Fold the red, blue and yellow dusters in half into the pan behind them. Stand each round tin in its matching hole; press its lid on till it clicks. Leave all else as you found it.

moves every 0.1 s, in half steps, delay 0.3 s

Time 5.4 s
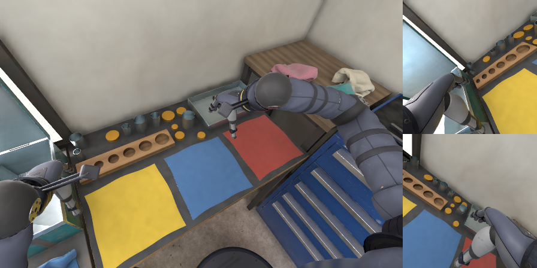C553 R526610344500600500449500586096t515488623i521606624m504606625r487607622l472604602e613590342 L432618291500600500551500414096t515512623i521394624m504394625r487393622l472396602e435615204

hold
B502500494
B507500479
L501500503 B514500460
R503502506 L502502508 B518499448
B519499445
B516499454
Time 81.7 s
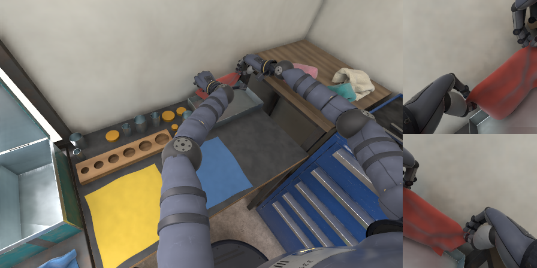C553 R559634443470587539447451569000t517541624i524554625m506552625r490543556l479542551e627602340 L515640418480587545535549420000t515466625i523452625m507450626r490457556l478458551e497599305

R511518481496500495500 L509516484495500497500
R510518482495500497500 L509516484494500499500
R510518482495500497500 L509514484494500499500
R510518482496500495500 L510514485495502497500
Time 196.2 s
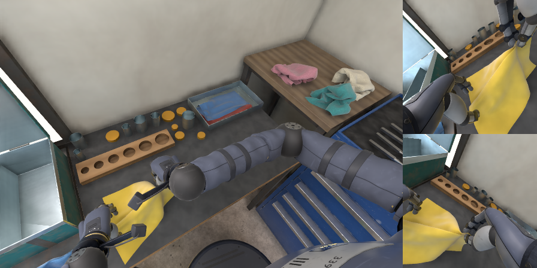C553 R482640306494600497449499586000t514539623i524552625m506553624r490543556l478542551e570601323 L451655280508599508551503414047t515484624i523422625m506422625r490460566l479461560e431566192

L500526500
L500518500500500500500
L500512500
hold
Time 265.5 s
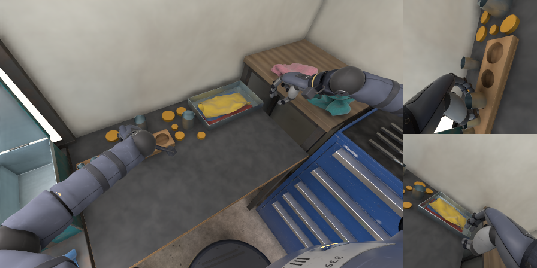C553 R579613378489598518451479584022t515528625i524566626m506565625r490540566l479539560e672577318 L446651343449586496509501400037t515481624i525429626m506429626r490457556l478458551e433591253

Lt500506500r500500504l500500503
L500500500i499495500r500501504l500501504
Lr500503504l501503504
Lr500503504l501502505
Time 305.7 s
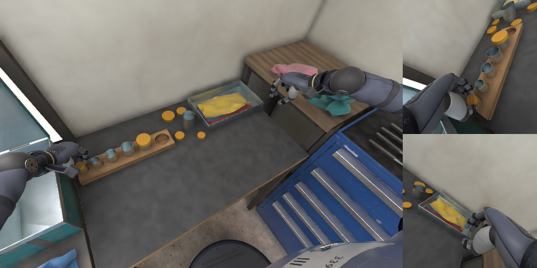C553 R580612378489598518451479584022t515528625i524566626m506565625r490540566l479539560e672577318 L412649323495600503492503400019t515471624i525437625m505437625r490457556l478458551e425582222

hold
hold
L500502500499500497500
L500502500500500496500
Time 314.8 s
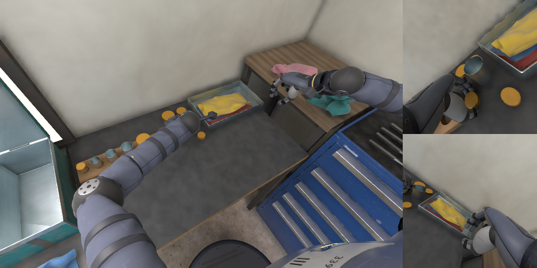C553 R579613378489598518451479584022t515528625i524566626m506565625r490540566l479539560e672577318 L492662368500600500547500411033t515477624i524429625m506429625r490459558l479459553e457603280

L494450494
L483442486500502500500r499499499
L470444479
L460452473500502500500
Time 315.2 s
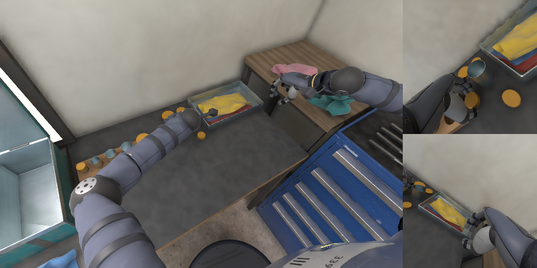C553 R579613378489598518451479584022t515528625i524566626m506565625r490540566l479539560e672577318 L492655368500600500546500411034t515477624i524429625m506428625r490458557l478459551e455600280

L453464470498504499500e456474464
L448476469e458476461
L447482468500504500500
L445486467500504500500
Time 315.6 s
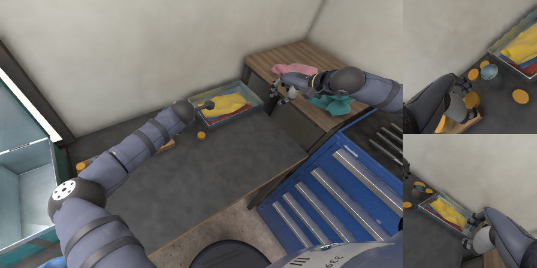C553 R579613378489598518451479584022t515528625i524566626m506565625r490540566l479539560e672577318 L485644363500600501545501411034t515477624i524429625m506428625r490458556l478459551e447595274

L440490467500504500500
L438490468500504500500
L439494466500504500500
L440498467500504500500
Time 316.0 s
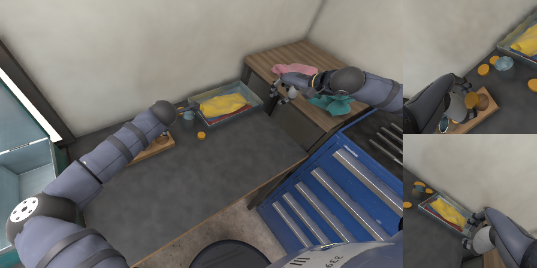C553 R579613378489598518451479584022t515528625i524566626m506565625r490540566l479539560e672577318 L473641356500600500543500409034t515477624i524429625m506428625r490458556l478459551e438592264

L439500469500506500500
L439502469501506498500e474480447
L439504469501504498500
L439504469503504499500
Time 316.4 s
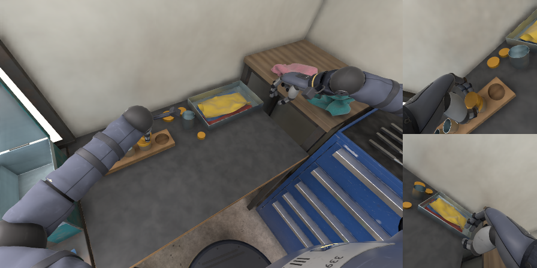C553 R579613378489598518451479584022t515528625i524566626m506565625r490540566l479539560e672577318 L459640349500600501539501408034t515477624i524429625m506428625r490458556l478459551e432590252

L440506467
L441508466500502500500
L446510470
L454514475
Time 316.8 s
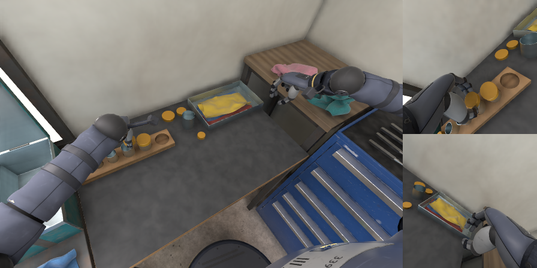C553 R579613378489598518451479584022t515528625i524566626m506565625r490540566l479539560e672577318 L446641342500600502536502407034t515477624i524429625m506428625r490458556l478459551e428587241

L468516480
L482516488
L491512495
hold
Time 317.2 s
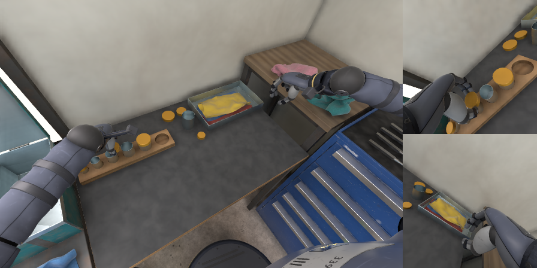C553 R579613378489598518451479584022t515528625i524566626m506565625r490540566l479539560e672577318 L435644336500600502535501406034t515477624i524429625m506428625r490458556l478459551e426585233

hold
hold
Lt502487497
hold
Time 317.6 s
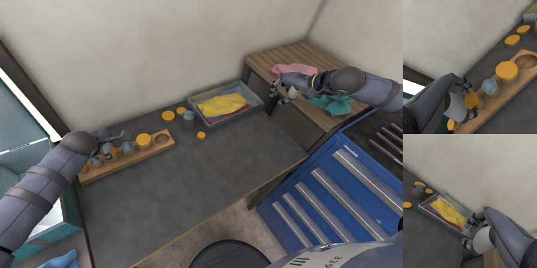C553 R579613378489598518451479584022t515528625i524566626m506565625r490540566l479539560e672577318 L433645335500600502535501406034t515477624i524429625m506428625r490458556l478459551e426586233

hold
L500500500501500498500
L499502502
L497504501499500497500
L500506500
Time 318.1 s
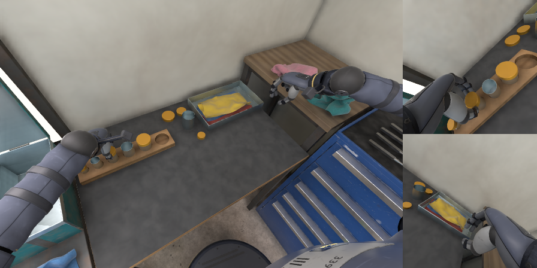C553 R579613378489598518451479584022t515528625i524566626m506565625r490540566l479539560e672577318 L434645335501600502535501406034t516477624i524429625m506429625r490458556l478459551e426586233

L500508500
L500510500
L500510500
L500508500
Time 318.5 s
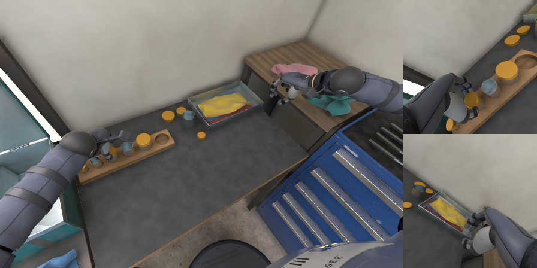C553 R579613378489598518451479584022t515528625i524566626m506565625r490540566l479539560e672577318 L433647335502600501535501406034t516477624i524429625m506429625r490458556l478459551e427586233

L500508500
L500508500
hold
hold
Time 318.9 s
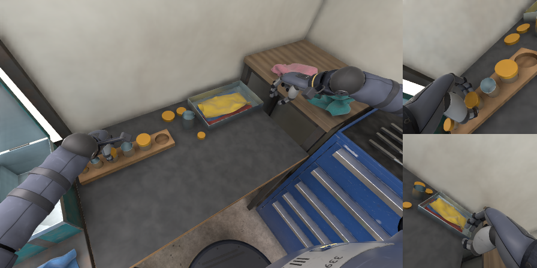C553 R579613378489598518451479584022t515528625i524566626m506565625r490540566l479539560e672577318 L433649336502600502535501406034t516477624i524429625m506429625r490458556l478459551e427587233

hold
L500502500t501480495i498511498m500509498
L500504500t502476494i498513497m500511497
L500504500t502476493
L498508499t502474492i499514496m499512496
L500510500t503470491i498516496m499514496
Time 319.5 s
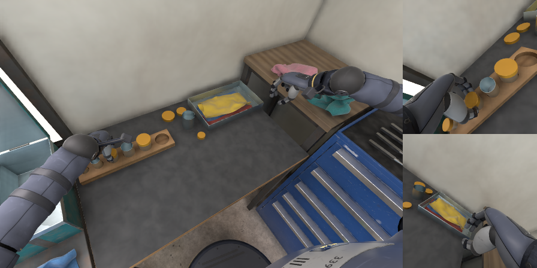C553 R579613378489598518451479584022t515528625i524566626m506565625r490540566l479539560e672577318 L433649336502600502535501406033t516477624i524429625m506429625r490458556l478459551e427587233

L501512498t503467488i498518495m499515495
L499514497t503465488m500515495
L499516497
L498518499
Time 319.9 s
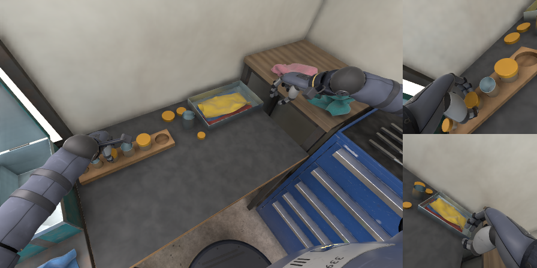C553 R580612378489598518451479584022t515528625i524566626m506565625r490540566l479539560e672577318 L433650336502600502535501406032t515477624i523429625m506430625r490458556l478459551e427587233

hold
hold
hold
hold
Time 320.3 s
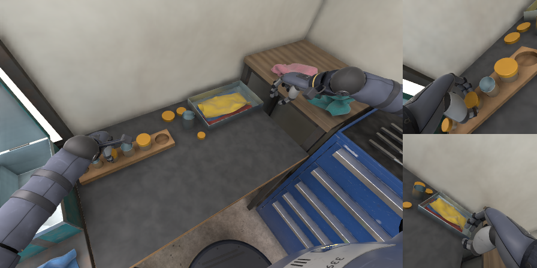C553 R580612378489598518451479584022t515528625i524566626m506565625r490540566l479539560e672577318 L433650336502600502535502406032t515476624i524430625m506430625r490458556l478459551e427588234

L501514498
L501510498
L498506499
L498502499
L501498498
L501494498
L500490500t504469489i498517495m500514495r500499499
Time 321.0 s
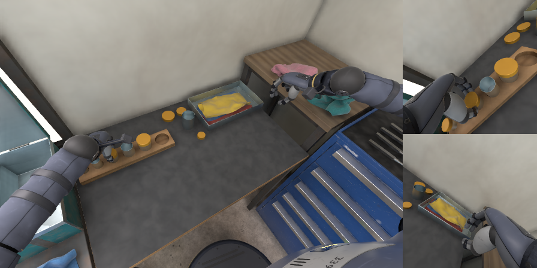C553 R580613378489598518451479584022t515528625i524566626m506565625r490540566l479539560e672578318 L433650336502600502535501406032t515476624i524430625m506430625r490458556l478459551e427587233

L500486500t503476493i498513497m500510497
L500488500
L500490500
L500490500
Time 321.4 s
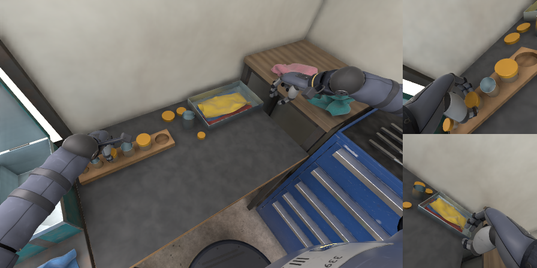C553 R579613378489598518451479584022t515528625i524566626m506565625r490540566l479539560e672577318 L433648335502600502535501406032t515476624i524429625m507429625r490457556l478459551e427587233

L500492500
hold
hold
hold
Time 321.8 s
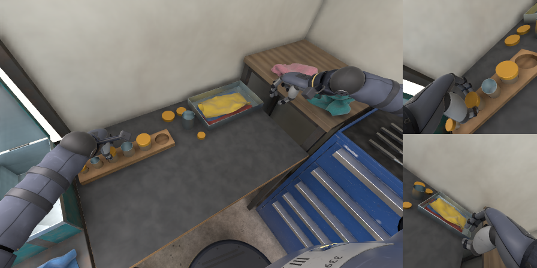C553 R579613378489598518451479584022t515528625i524566626m506565625r490540566l479539560e672577318 L433646336502600502535501406032t515476624i524429625m506429625r490457556l478459551e427586233

L500498500502500501500
L501496498
L501496498
L500496500502500501500
hold
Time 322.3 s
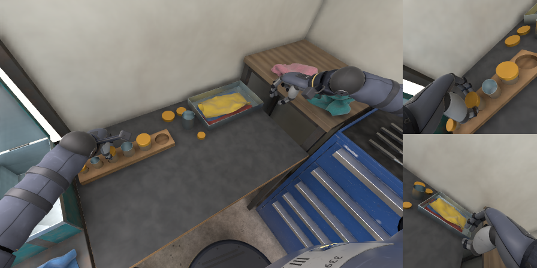C553 R579613378489598518451479584022t515528625i524566626m506565625r490540566l479539560e672577318 L433646335502600502535502406032t515476624i524429625m506429625r490457556l478459551e426586233

hold
hold
L501500498499500502500
L501502498
L500504500
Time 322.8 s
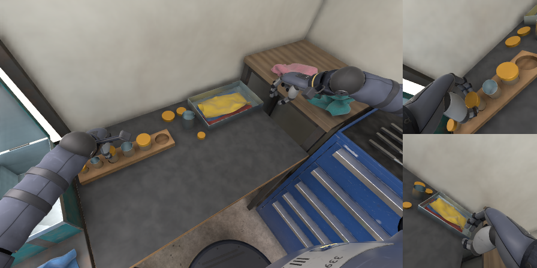C553 R579613378489598518451479584022t515528625i524566626m506565625r490540566l479539560e672577318 L433645336501600503535502406032t515476624i524429625m506429625r490457556l478459551e426586232

L500508500
L500510500
L500510500
L500510500
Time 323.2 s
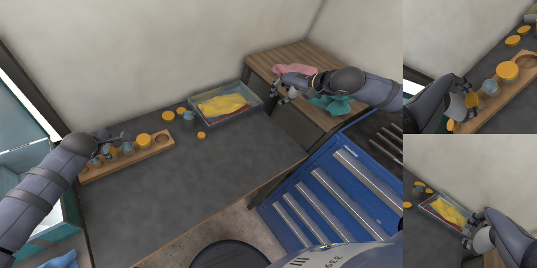C553 R579613378489598518451479584022t515528625i524566626m506565625r490540566l479539560e672577318 L433646335501600503535502406032t515476624i524429625m506429625r490457556l478459551e427586232

L500510500
L500510500
L500508500
hold
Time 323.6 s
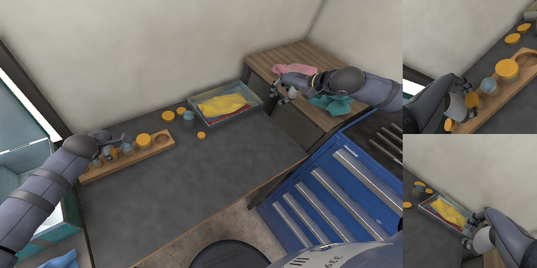C553 R579613378489598518451479584022t515528625i524566626m506565625r490540566l479539560e672577318 L433649335501600503535502406032t515476624i524429625m506429625r490457556l478459551e427587233

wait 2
Lt501487497i499507498m500506498
Lt500499500i500501500m500501500
Lt500501500i500498500m500499500
Lt500502500i500497500m500497500
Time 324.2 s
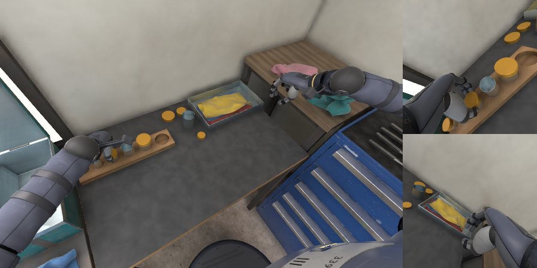C553 R579613378489598518451479584022t515528625i524566626m506565625r490540566l479539560e672577318 L433650335501600503535502406033t515477624i524429625m506429625r490457556l478459551e427588233

Lt500503500i500496500m500496500
Lt500508500i500493500m500492500r500501502l500501502
Lt500508500r500504503l501503503
Lm500496500r500501505l501502505
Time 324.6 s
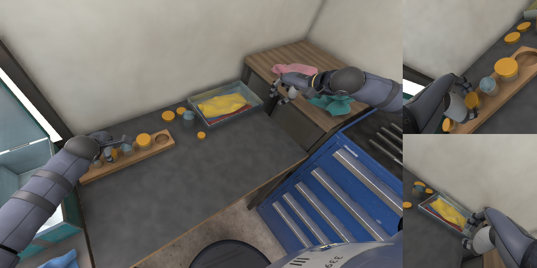C553 R579613378489598518451479584022t515528625i524566626m506565625r490540566l479539560e672577318 L433650335501600503535502406039t515480625i524426625m506426625r490457556l478459551e427588233

Lt500502500r500501503
Lr500499505
Ll500500502
Lr500499503
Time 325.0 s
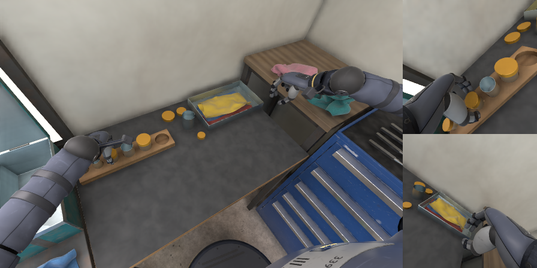C553 R579613378489598518451479584022t515528625i524566626m506565625r490540566l479539560e672577318 L433650335501600503535502406052t515487625i524420625m507420626r490459560l479461555e427588233

L500496500r500500502l500500502
L501488498
L500476500l500500502e496484498
L504466502r500501501
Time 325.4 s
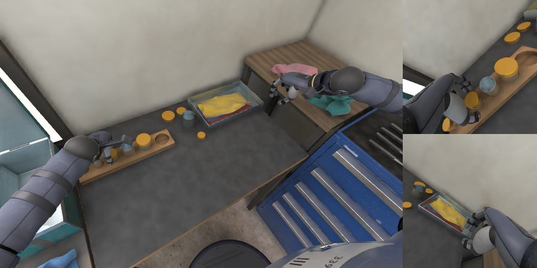C553 R579613378489598518451479584022t515528625i524566626m506565625r490540566l479539560e672577318 L433649335501600503535502406052t515487625i524420625m507420626r490459564l478461558e427588233

L504470502
L502486501
Ll501500500
L500498500
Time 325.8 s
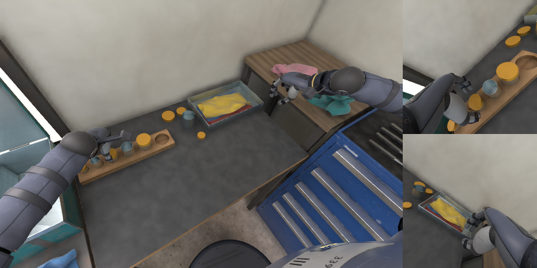C553 R580613378489598518451479584022t515528625i524566626m506565625r490540566l479539560e672577318 L434644336501600503535502406052t515487625i524420625m507420626r490460566l478461559e426585233

hold
L511492508t500508500i500492500m500492500
L532482525497498501500
L550478537
L560482544496498503500
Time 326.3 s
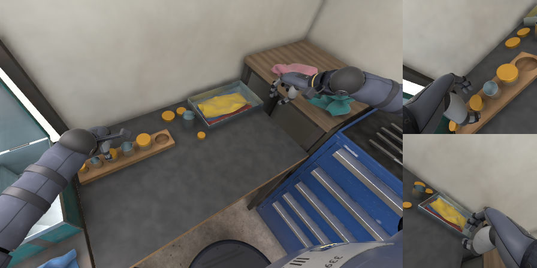C553 R579613378489598518451479584022t515528625i524566626m506565625r490540566l479539560e672577318 L434642336501600503535502406055t515488625i524418625m507418626r490460566l479461559e426585233

L563490544
L559496542498498499500
L554500539
L554500539500498500500e521506553
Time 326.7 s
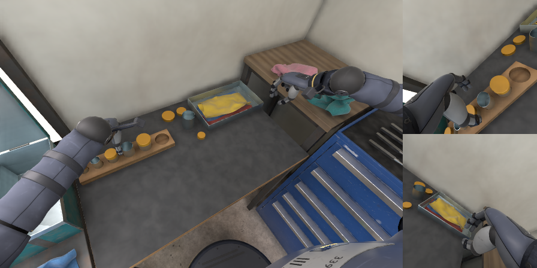C553 R580613378489598518451479584022t515528625i524566626m506565625r490540566l479539560e672577318 L445639344500600501537501407068t515495625i524412625m507412625r490460566l479461559e429587245

L556500540e523504554
L556500540500498500500e526506553
L558502539500498500500
L556500540
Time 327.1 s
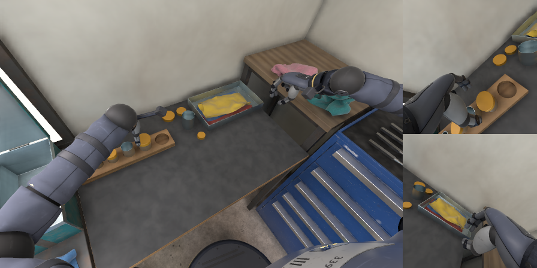C553 R579613378489598518451479584022t515528625i524566626m506565625r490540566l479539560e672577318 L458639354500600500538500408068t515495625i524412625m507412625r490460566l479461559e434589257

L556500540500498500500
L556500540
L556500540502498501500
L556500540
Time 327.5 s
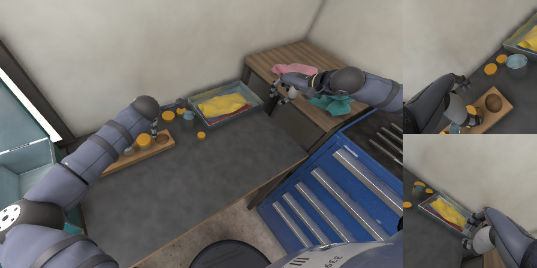C553 R579613378489598518451479584022t515528625i524566626m506565625r490540566l479539560e672578318 L469639361500600500539500408068t515495625i524412625m507412625r490460566l479461559e441591269

L556500540500498500500e544498549
L554502539e545494547
L555502542500498500500
L556506544
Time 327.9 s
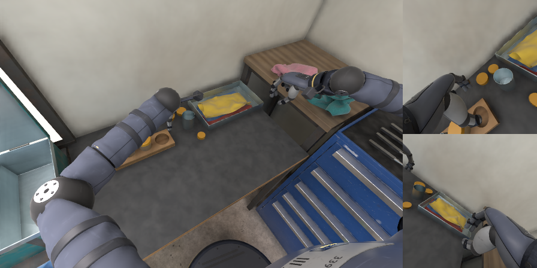C553 R579613378489598518451479584022t515528625i524566626m506565625r490540566l479539560e672578318 L481639370500600500540500409068t515495625i524412625m507412625r490460566l479461559e450592279

L555512546502498501500
L550520541502496501500
L535530528
L514538512
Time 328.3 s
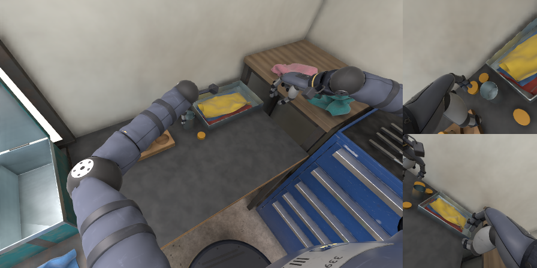C553 R579613378489598518451479584022t515528625i524566626m506565625r490540566l479539560e672578318 L493640380500600499542500409068t515495625i524412625m507412625r490460566l479461559e462592289

L502538501
L500528500
L500516500
hold
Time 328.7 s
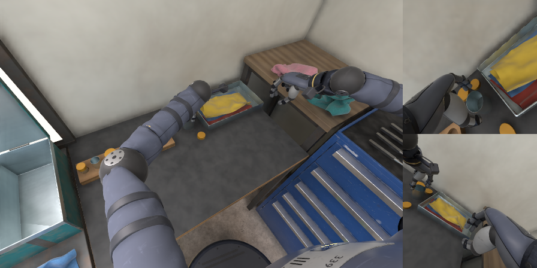C553 R580613378489598518451479584022t515528625i524566626m506565625r490540566l479539560e672578318 L500648385500600500543500410068t515495625i524412625m507412625r490460566l479461559e469595292

hold
L498500499
hold
hold
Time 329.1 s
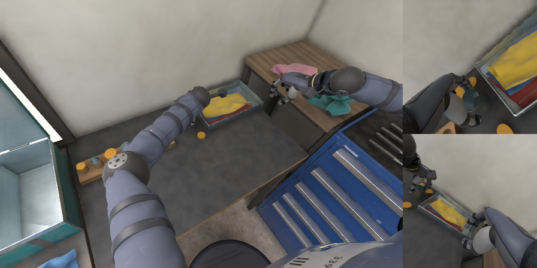C553 R580613378489598518451479584022t515528625i524566626m506565625r490540566l479539560e672578318 L500650385500600500543500410068t515495625i524412625m507412625r490460566l479461559e470597292

Lt500497500i500504500m500504500
Lt500496500i500505500m500505500
Li500505500m500505500
Lt500496500i500505500m500505500
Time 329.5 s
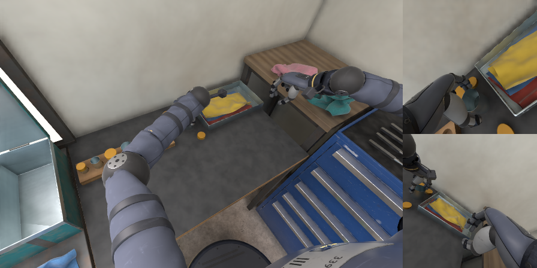C553 R580613378489598518451479584022t515528625i524566626m506565625r490540566l479539560e672578318 L499650385500600500543500410065t515494625i524414625m507414626r490460566l479461559e469597292

Li500505500m500505500
Lt500496500i500505500m500505500
Lt500496500i500505500m500505500
Lt500496500i500505500m500505500
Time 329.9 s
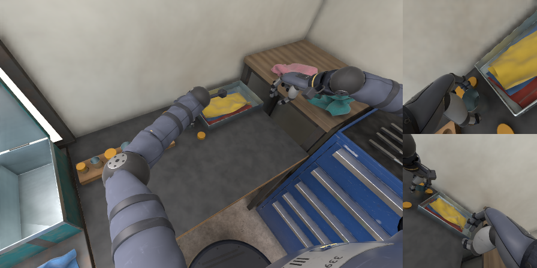C553 R579613378489598518451479584022t515528625i524566626m506565625r490540566l479539560e672578318 L499650385500600500543500410055t515490625i524420625m506419626r490460566l479461559e469597292

Lt500496500i500502500m500502500
Lt500494499i499502500m500503499
Lt501487498i499505499m500505498r500500497l500500498
Lt501482497i499508498m500508497
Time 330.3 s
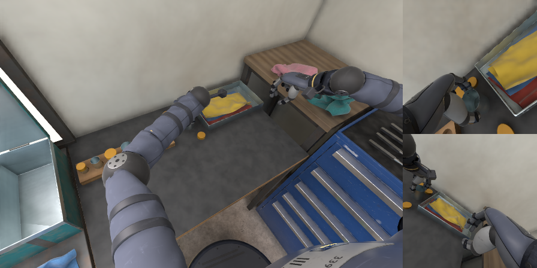C553 R580613378489598518451479584022t515528625i524566626m506565625r490540566l479539560e672578318 L499650385500600500543500410049t515488625i524424626m506423626r490460566l479461559e469597292

Lr500500497l501500497
Lt501482498i499510499m500510498r500500497l501499497
hold
Lr500500497l500500498
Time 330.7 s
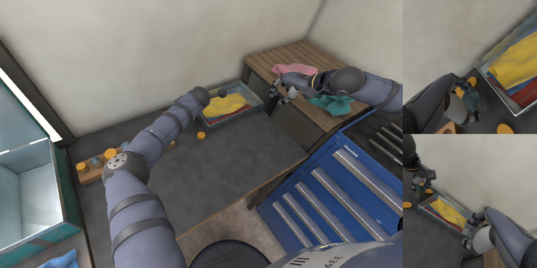C553 R580613378489598518451479584022t515528625i524566626m506565625r490540566l479539560e672578318 L499650385500600500543500410047t515486624i524424625m507424625r490460563l479461557e469597292

Lr500500497l500500498
hold
Lr500499497l500499498
hold
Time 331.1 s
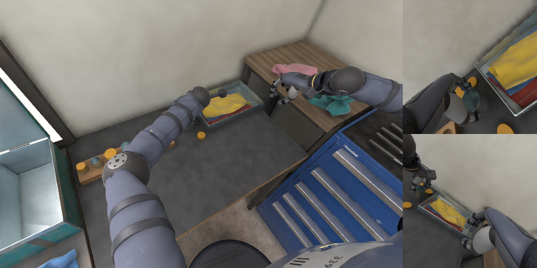C553 R579613378489598518451479584022t515528625i524566626m506565625r490540566l479539560e672578318 L499650385500600500543500410047t515486625i524424626m507424625r490460560l479460554e469597292

L500492500
L498484499r500499499l500499499
L495474497
L490470492e483480498
L484470484t500481497r499499499
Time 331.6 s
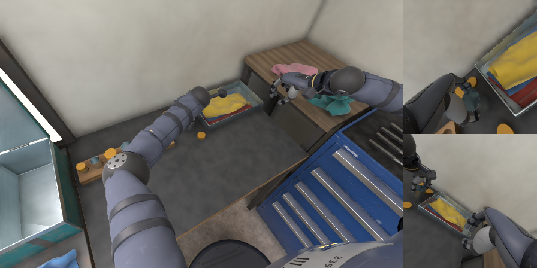C553 R580613378489598518451479584022t515528625i524566626m506565625r490540566l479539560e672578318 L499649385500600500543500410047t515486625i524424626m507424625r490459557l478459552e469596292

L474474477500502500500
L465480467500506500500
L459484459500506500500
L458490456498506499500
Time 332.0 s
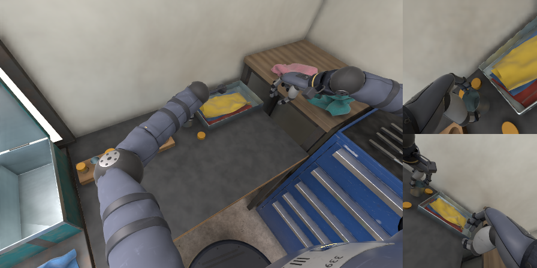C553 R580613378489598518451479584022t515528625i524566626m506565625r490540566l479539560e672577318 L496643382500600500543500410047t515486624i524424626m507424625r490458556l478459551e464593290

L460494457498506499500
L460498460
L460502460498504499500
L460504460499504497500e460494457
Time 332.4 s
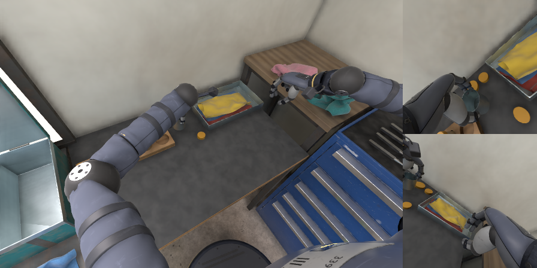C553 R579613378489598518451479584022t515528625i524566626m506565625r490540566l479539560e672577318 L488640374500600500539500408047t515486624i524424626m507424625r490458556l478459551e453593281

L461504463499504497500
L467504468
L474508477t502482497m499509498r500499500
L483508486
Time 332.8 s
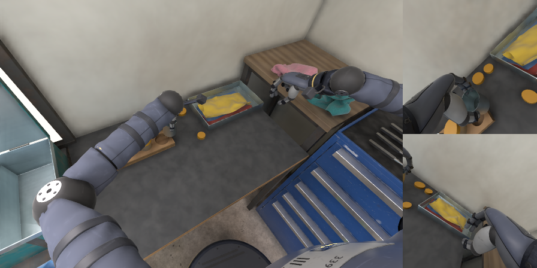C553 R579613378489598518451479584022t515528625i524566626m506565625r490540566l479539560e672577318 L478641364501600500536500407047t514486624i524424626m507424625r490458556l478459551e444592272

L490510492
L496506495
hold
hold
